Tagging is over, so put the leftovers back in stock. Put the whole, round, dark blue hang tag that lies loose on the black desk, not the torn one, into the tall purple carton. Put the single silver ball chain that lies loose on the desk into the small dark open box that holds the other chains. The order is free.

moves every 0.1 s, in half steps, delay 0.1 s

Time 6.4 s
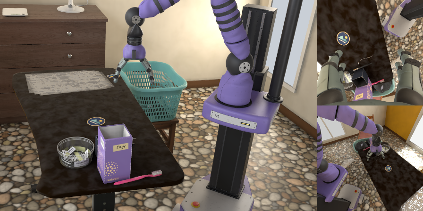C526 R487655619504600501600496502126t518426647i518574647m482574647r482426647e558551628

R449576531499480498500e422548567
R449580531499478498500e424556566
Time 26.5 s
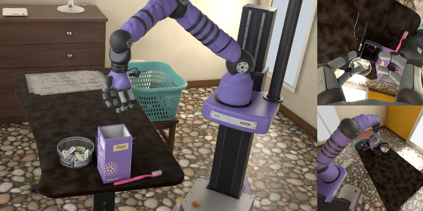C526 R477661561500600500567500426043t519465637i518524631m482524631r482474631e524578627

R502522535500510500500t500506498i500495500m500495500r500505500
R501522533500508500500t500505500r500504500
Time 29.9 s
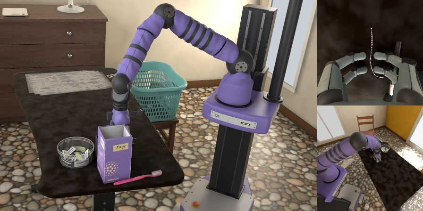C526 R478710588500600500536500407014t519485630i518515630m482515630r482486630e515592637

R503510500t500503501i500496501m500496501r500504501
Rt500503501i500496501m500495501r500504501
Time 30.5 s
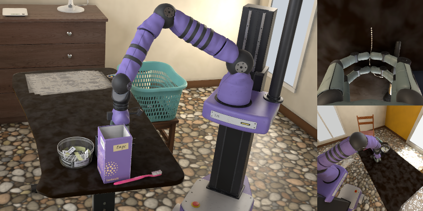C526 R478710588500600500536500407000t519492630i518508630m482507630r482493630e515592637

Rt500503501i500496501m500495501r500504501
Rt500504500i500495500m500499500r500502500
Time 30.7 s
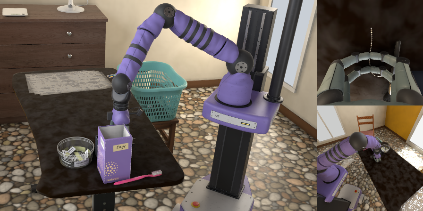C526 R478710588500600500536500407000t519494630i518506630m482506631r482494631e515592637

Rt500504500i500495500r500501500
Rt500501499i500498499m500497499r500503499
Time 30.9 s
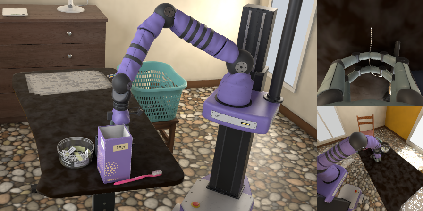C526 R478710588500600500536500407000t519494631i518506631m482506631r482494631e515592637

Rt500503498i500494497m500494497r500506497
Rt500505497i500491495m500491495r500509495
Rt500506496i500491494m500490494r500510494
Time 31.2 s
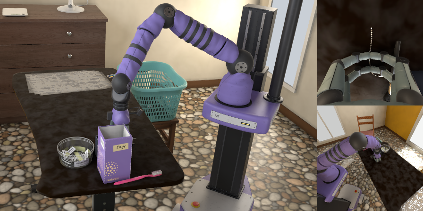C526 R478710588500600500536500407000t519494631i518506631m482506631r482494631e515592637

R503508500i500491495
R503502500
R503492500
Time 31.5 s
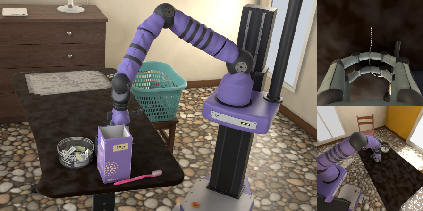C526 R478710588500600500536500407000t519494631i518506631m482506631r482494631e515592637

R503480500
R500468500e508484511
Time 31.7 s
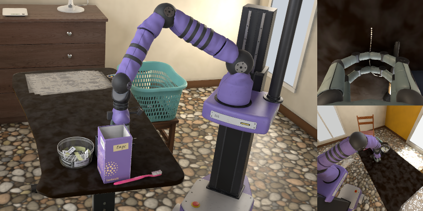C526 R478709588500600500536500407000t519494631i518506631m482506631r482494631e516591637

R500462500e511482512
R499456498e513478508
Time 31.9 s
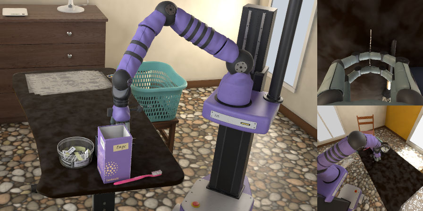C526 R478705588500600500536500407000t519494631i518506631m482506631r482494631e517589638

R498446494e516474506
R500446493e515474504
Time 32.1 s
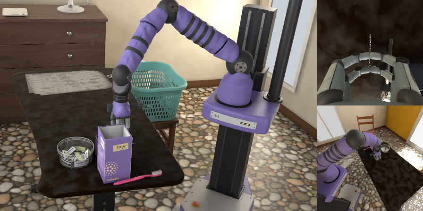C526 R478700588500600500536500407000t519494631i518506631m482506631r482494631e518587639

R498452494
R498464494
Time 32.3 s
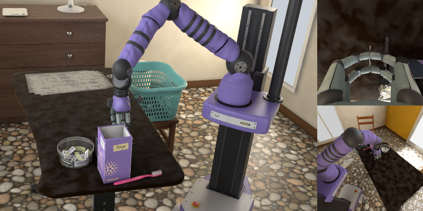C526 R478694587500600500536500407000t519494631i518506631m482506631r482494631e520584640

R500474497
R500484497
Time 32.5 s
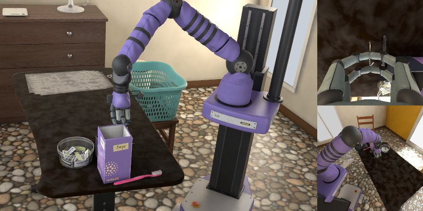C526 R478691586500600500536500407000t519494631i518506631m482506631r482494631e521582640

hold
hold
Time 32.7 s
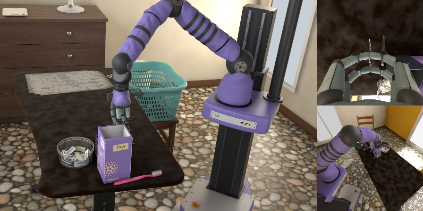C526 R478689586500600500536500407000t519494631i518506631m482506631r482494631e522581640

hold
hold
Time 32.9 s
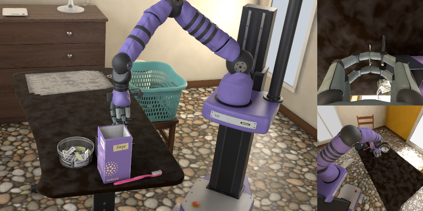C526 R478689586500600500536500407000t519494631i518506631m482506631r482494631e522581640

hold
hold
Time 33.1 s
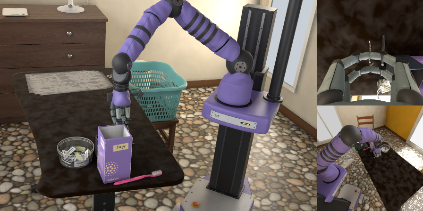C526 R478689586500600500536500407000t519494631i518506631m482506631r482494631e522581640

R500498500
R500494500498496501500
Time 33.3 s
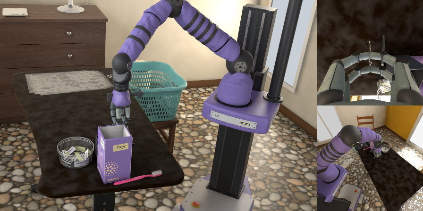C526 R478689586500600500536500407000t519494631i518506631m482506631r482494631e522581640

R499486498498492501500
R500478497497488502500
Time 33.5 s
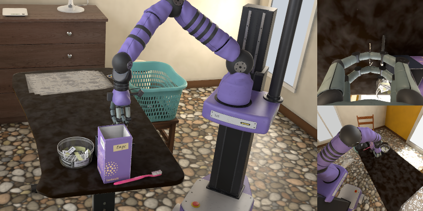C526 R478688586500600499538499407000t519494631i518506631m482506631r482494631e522581640

R499472496494482502500
R498466494494478502500
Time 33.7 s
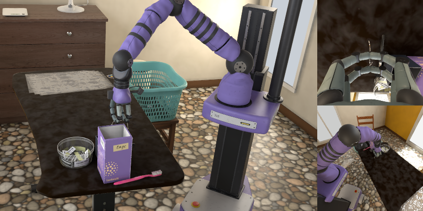C526 R477686585499600498543498410000t519494631i518506631m482506631r482494631e523580641

R497462492492474503500
R498460487490470502500
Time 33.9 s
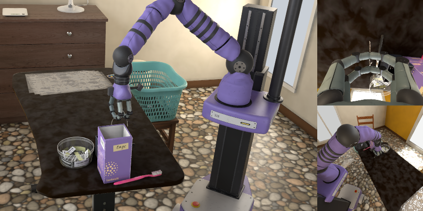C526 R477682584499600495551497414000t519494631i518506631m482506631r482494631e524578643

R496460483490468502500
R495464479491466504500
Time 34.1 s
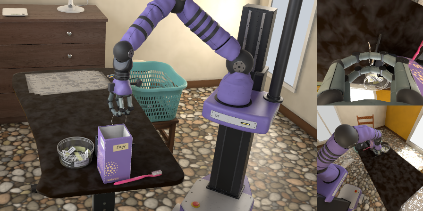C526 R477677583498600491561494421000t519494631i518506631m482506631r482494631e525578645

R494468475491466504500e495512518
R492472471490466502500
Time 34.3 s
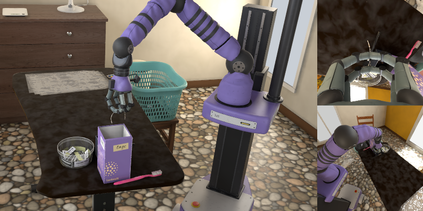C526 R476673580498599487571492430000t519494631i518506631m482506631r482494631e525577647

R493478469490466502500
R492484464490466502500
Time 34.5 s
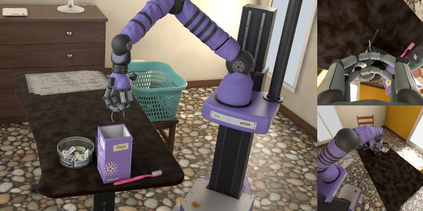C526 R475671577499599483579490440000t519494631i518506631m482506631r482494631e524580649

R491488460490468502500
R489494456491468504500
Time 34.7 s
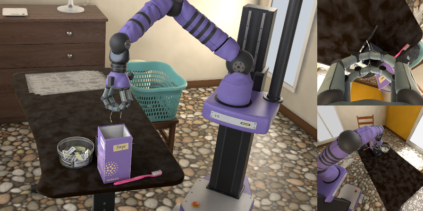C526 R475669573501598479587489451000t519494631i518506631m482506631r482494631e522582649

R489498456491468504500
R489500456491470504500
